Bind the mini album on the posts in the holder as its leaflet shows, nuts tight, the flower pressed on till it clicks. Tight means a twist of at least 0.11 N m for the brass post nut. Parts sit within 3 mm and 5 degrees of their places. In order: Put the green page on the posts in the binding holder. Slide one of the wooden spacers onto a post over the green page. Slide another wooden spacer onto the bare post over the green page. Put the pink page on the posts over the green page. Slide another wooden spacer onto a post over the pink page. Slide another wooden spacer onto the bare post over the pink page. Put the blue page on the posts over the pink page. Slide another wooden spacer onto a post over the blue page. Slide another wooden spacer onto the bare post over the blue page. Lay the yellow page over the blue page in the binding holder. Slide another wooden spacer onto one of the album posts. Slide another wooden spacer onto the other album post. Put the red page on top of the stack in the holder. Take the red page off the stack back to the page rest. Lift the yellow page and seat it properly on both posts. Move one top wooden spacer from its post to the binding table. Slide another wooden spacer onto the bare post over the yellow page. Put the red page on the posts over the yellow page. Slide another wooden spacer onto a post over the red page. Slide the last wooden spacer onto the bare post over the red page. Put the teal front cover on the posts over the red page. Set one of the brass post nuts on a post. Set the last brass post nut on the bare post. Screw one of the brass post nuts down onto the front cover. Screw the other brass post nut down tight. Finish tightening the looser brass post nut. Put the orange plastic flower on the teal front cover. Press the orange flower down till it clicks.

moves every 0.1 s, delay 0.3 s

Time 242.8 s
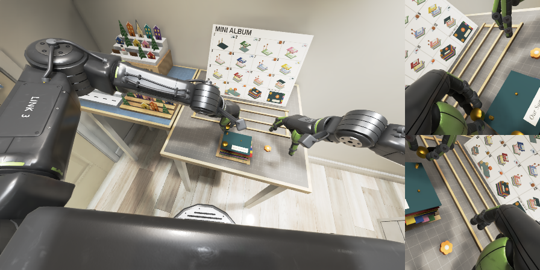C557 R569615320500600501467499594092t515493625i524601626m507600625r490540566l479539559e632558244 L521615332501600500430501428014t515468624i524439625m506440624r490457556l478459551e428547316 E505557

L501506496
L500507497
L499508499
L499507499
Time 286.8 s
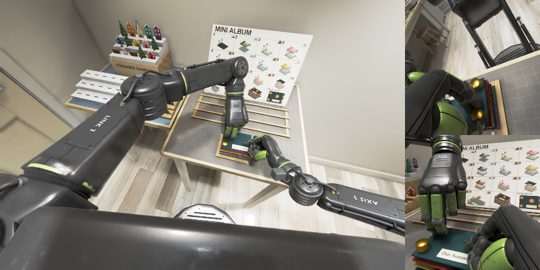C557 R539623318438565543523462590000t521544580i517550625m506544574r490540566l478539560e627580243 L522621331500600500491500600013t516467623i524439625m506440625r490457556l478458551e463565316 E505557

Lt500497499i500503499m500502499
L500500500500496500500t500501500i500499500m500499500
L500501501500477500500t500502500i500498500m500498500e477500505
L499501501500456499500t500504500i499496500m500496500
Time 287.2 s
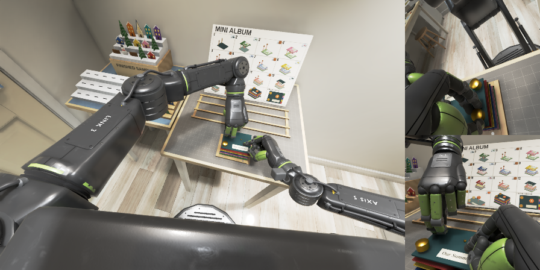C557 R539623318438565543523462590000t521544580i517550625m506544574r490540566l478539560e627580243 L522621331500600500492500600013t515467623i523439625m506440625r490457556l478458551e464565315 E505557

L498499501500447499500
L498498500500446499500t500501500e442499502
L499498500500448499500
L500497500500451498500e458484498
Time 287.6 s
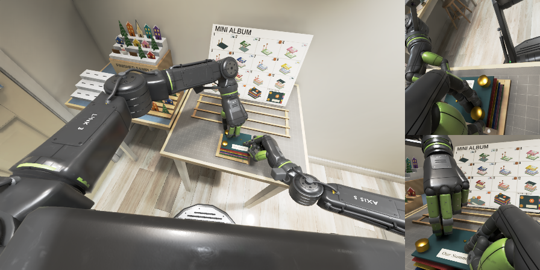C557 R539623318438565543523462590000t521544580i517550625m506544574r490540566l478539560e627580243 L522621332499600501450499587020t515470623i523435626m506436625r490457556l478458551e453565317 E505557

L500498499500457498500i500501500e472477499
L499498499500465499500i500500499m500499500
L499498499500469499500t500501500r500503503l500501501
L499498499500470499500t500502501i501499500m500498500r500502506l501502505e499472500
